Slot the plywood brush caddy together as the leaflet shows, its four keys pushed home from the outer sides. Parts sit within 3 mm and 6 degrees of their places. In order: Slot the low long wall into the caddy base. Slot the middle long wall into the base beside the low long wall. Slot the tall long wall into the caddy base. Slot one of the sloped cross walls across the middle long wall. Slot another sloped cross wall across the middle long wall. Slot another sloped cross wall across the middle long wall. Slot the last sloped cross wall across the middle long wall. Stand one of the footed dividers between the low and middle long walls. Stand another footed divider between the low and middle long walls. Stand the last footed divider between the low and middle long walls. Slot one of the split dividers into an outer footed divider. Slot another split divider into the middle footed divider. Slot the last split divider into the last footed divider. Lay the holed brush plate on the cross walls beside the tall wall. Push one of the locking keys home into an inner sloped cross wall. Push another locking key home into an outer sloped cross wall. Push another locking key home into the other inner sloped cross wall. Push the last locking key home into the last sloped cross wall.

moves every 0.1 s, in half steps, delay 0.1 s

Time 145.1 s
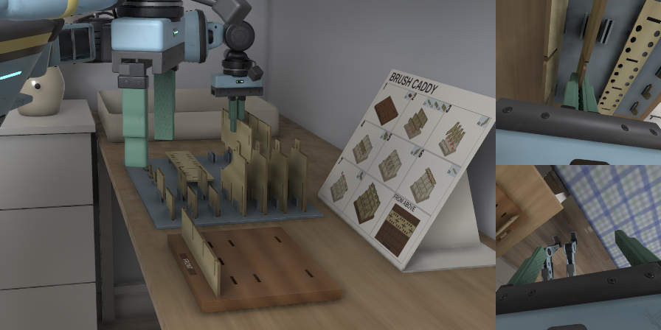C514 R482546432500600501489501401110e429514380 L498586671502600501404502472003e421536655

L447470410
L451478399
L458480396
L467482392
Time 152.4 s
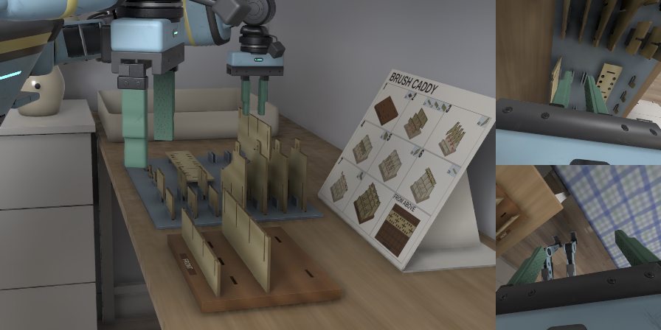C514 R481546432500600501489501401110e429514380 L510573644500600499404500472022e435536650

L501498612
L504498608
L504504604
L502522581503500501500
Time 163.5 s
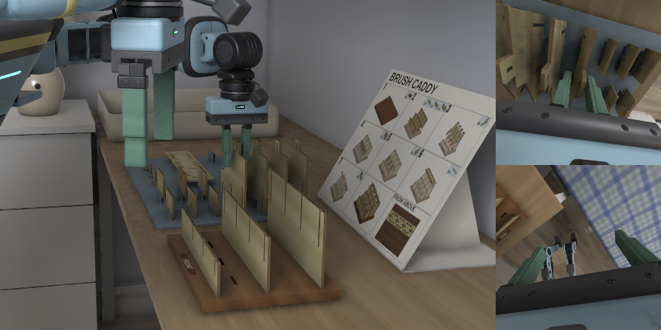C514 R481546432500600501489501401110e429514380 L501591601501600499404501472020e440536648

hold
hold
L500494500
L500472500e502488499
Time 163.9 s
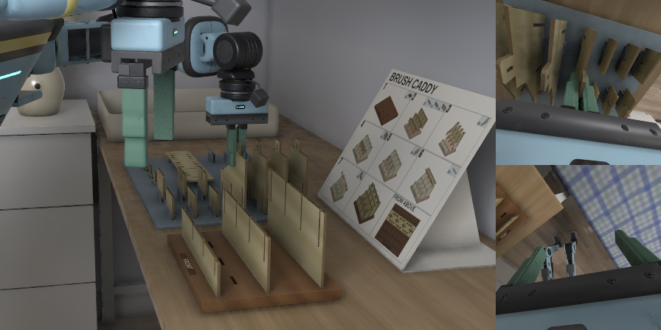C514 R481546432500600501489501401110e429514380 L501591601501600499404501472004e440536648

L500446496500498500500e504480498
L500424480500486500500e511476495
L497416460500472500500e524476485
L495426432502466499500e539474475
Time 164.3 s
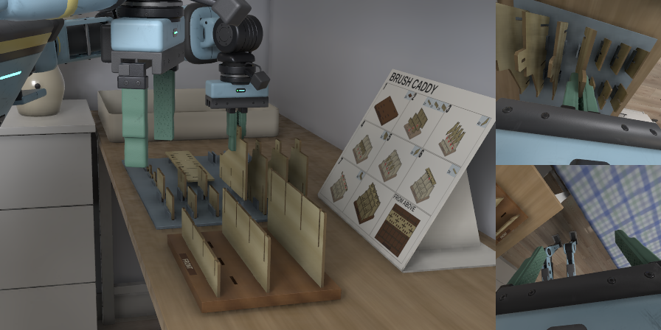C514 R481546432500600501489501401110e429514380 L501581600501600499405501468004e441533647

L494442412502464499500e552472465
L496454402500462500500e558470458
L498464397500462500500
L500474396500462500500
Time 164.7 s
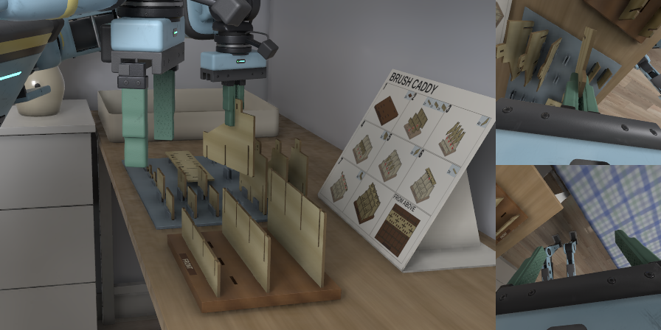C514 R481546432500600501489501401110e429514381 L500567582501600500418501443004e451527640

L504482399500462500500
L509484401498462501500e556474434
L511484400498462501500
L515480400500462500500
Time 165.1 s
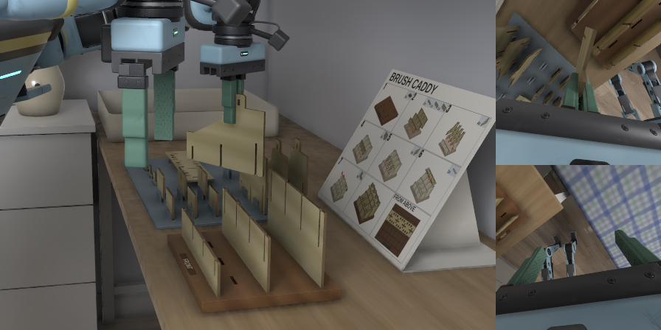C514 R481546432500600501489501401110e429514381 L500562557501600501440501420004e467520622

L518476401500462500500
L521476402500462500500
L525476402499462498500e533468410
L528478403499462498500
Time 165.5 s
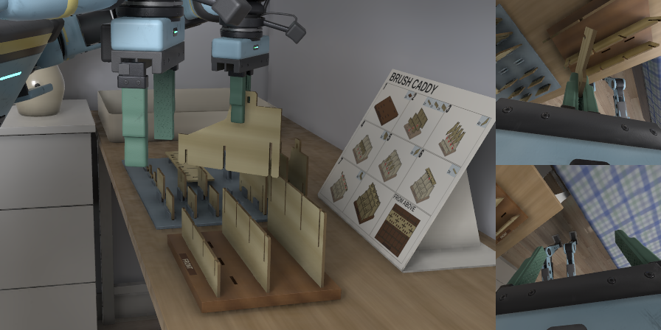C514 R481546432500600501489501401110e429514381 L504558539500600501462501408004e474516608

L531482406499462498500
L535486404500462500500
L539486404500462500500
L543486407499462498500
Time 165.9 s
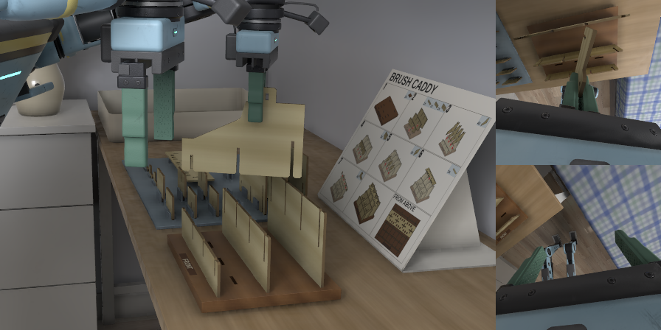C514 R481546432500600501489501401110e429514381 L510554517499600501490501401004e480512586

L543490412499462498500e498492391
L535506429499466498500e494498410
L526524451499472498500
L516532477499482498500
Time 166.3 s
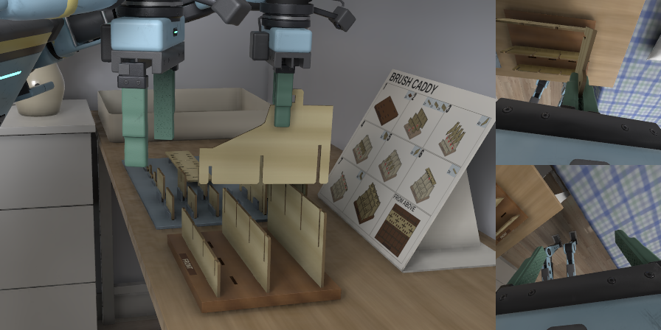C514 R481546432500600501489501401110e429514380 L519553497499600500520501402004e479512560

L506530495499490498500
L501518502499494498500
hold
L500500500
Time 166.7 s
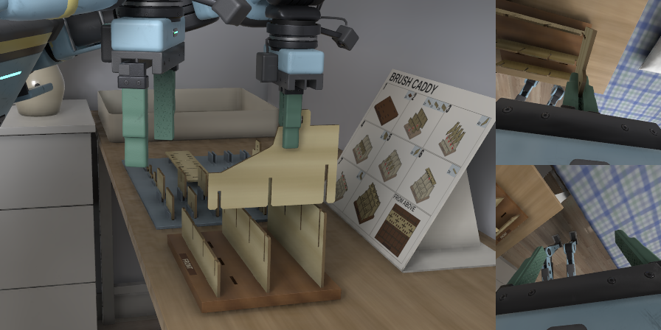C514 R482546432500600501489501401110e429514381 L520558495500600500527500404004e480514560

hold
L500502500
L496506502
L495514504502502499500
L497518504
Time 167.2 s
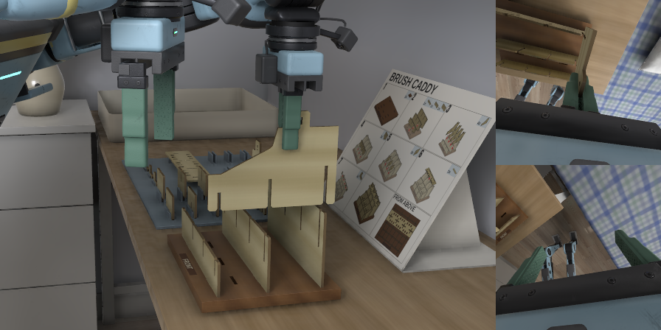C514 R481546432500600501489501401110e429514380 L520559495500600500527500404004e480514561

L498520501
L500530500
L500540500
L500548500
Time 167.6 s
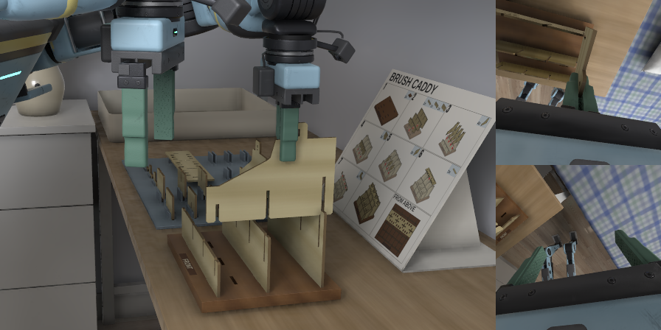C514 R481546432500600501489501401110e429514380 L519564496500600501527500404004e481516562

L500550500
L498552501e505522506
L500552500e504522505
L500552500e504522503
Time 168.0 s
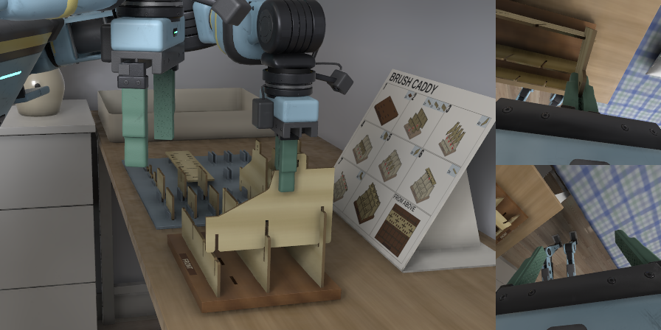C514 R481546432500600501489501401110e429514380 L519576496500600500527500404004e482523563

L498554501
L500548500
L500542500
L500526500
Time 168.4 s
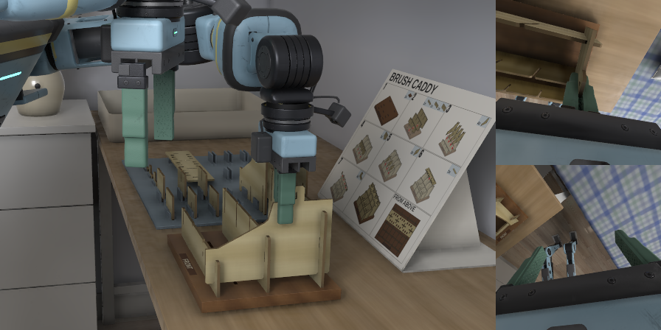C514 R481546432500600501489501401110e429514380 L519586496500600500527500404004e483527563

hold
hold
L500506500500500500518
hold
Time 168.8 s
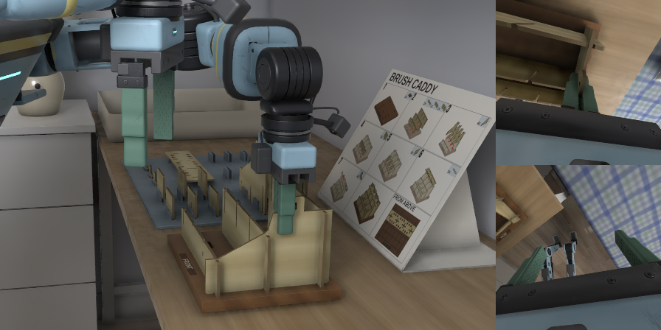C514 R481546432500600501489501401110e429514381 L519588496500600500527500404004e483528563

hold
hold
L500484500
L500458500
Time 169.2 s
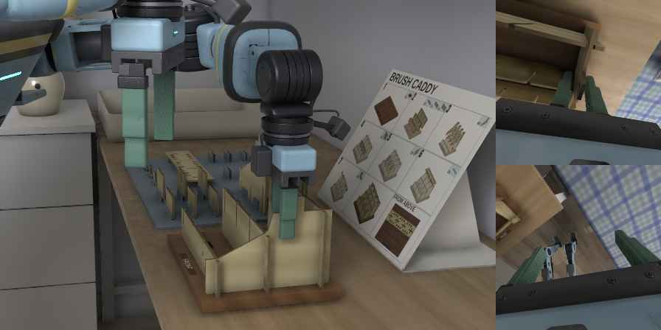C514 R481546432500600501489501401110e429514380 L519589496500600500527500404022e483529563

L500434504500508500500
L500420513500524500500e494456511
L499430540500534500500e496460539
L494460573500538500500e498474576
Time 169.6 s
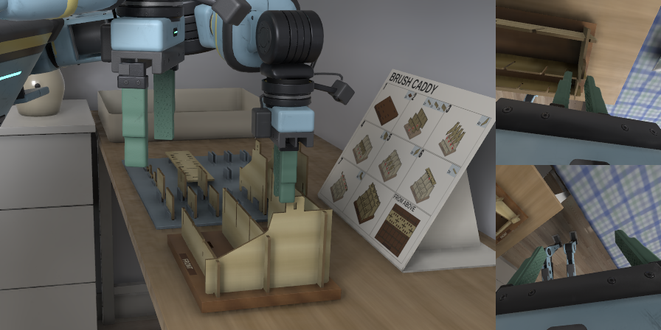C514 R481546432500600501489501401110e429514380 L519573500501600500512500401022e482520568

L493486598501538502500
L491496608501538502500
L492498610499540503500
L490500611499540503500e477502603
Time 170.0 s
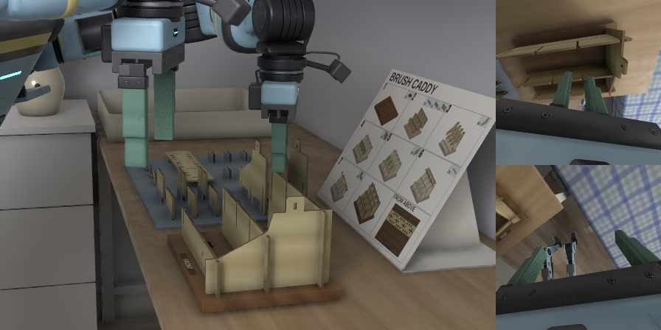C514 R482546432500600501489501401110e429514380 L518571519501600500486500401022e482519584

L490500611501538502500
L492498610501538502500
L491498608501538502500
L491500608501538502500
